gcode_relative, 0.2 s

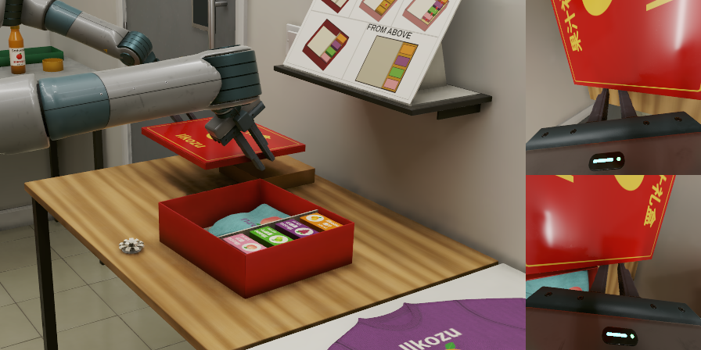R 771 -38 127, 58 3 -82, 82 -1 58, 21. L 769 309 126, 58 -3 -82, -82 -2 -58, 21. Base. Camera -214 -1501 714, 53 78 -33, 83 -55 2

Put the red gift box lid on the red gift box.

T1 G91 G1 X-13.0 Y-12.4 Z2.8 A0.3 B0.0 C0.7 S21.1
T2 G91 G1 X-14.4 Y-12.5 Z1.8
